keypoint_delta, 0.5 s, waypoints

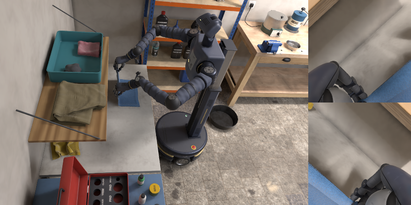R -120 1283 1497, -23 97 -7, -93 -24 -28, 0, tips 15 38 126, 22 53 127, 3 53 127, -13 47 122, -28 49 109. L -92 1284 1244, -24 97 2, 97 24 -6, 0, tips 13 -37 124, 19 -53 126, 4 -52 125, -13 -47 122, -28 -49 109. Base. Camera 2204, 10 73 68, 99 -13 0

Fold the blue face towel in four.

R519519500530503509521506506t503527489i497484494m501492496r500500500l501500500 L518518504522503497530508496t505477491i501514494m500506497r500499500l500500500 B500500500
